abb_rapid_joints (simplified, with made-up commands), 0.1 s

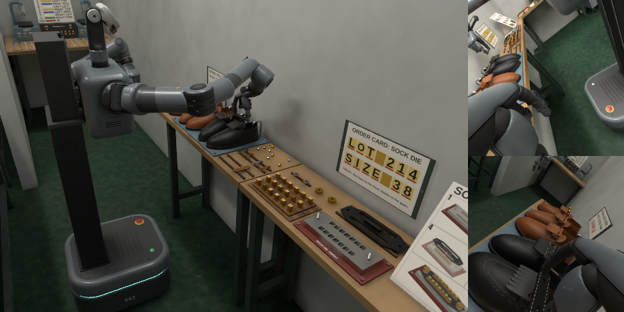R joints 78 72 -64 92 130 -75 -60, 573 -190 914, -1 2 -100, -8 100 2, 46, tips 17 4 124, 27 88 125, 6 45 63, -14 43 56. L joints -44 55 62 129 121 -104 -67, 250 441 876, 2 0 -100, -21 98 0, 45, tips 17 -4 124, 27 -88 125, 6 -44 75, -13 -40 66. Torso joints 506. Base. Camera -140 -1425 1485, 42 77 -48, 88 -47 3
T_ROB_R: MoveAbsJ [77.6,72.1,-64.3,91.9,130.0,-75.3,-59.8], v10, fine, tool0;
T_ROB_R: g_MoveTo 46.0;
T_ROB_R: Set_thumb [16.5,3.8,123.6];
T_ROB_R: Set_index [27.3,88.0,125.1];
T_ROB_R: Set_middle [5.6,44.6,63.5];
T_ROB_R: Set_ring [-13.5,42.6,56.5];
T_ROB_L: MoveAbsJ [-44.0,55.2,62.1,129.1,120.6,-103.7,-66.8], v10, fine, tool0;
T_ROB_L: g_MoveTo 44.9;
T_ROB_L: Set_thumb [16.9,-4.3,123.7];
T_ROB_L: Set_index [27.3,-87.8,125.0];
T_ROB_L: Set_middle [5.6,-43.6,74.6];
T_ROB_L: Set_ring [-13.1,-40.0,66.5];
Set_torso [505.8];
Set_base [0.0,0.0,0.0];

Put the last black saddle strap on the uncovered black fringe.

T_ROB_R: MoveAbsJ [78.5,71.3,-65.2,94.5,126.4,-69.0,-51.0], v200, fine, tool0;
T_ROB_R: g_MoveTo 30.7;
T_ROB_R: Set_thumb [19.0,20.8,123.5];
T_ROB_R: Set_index [26.4,72.5,124.6];
T_ROB_R: Set_middle [5.6,44.6,63.4];
T_ROB_R: Set_ring [-13.4,42.6,56.4];
T_ROB_L: g_MoveTo 44.7;
T_ROB_L: Set_thumb [17.1,-4.4,123.7];
T_ROB_L: Set_index [27.1,-87.6,125.0];
T_ROB_L: Set_middle [5.6,-43.9,74.4];
T_ROB_L: Set_ring [-13.1,-39.9,66.7];
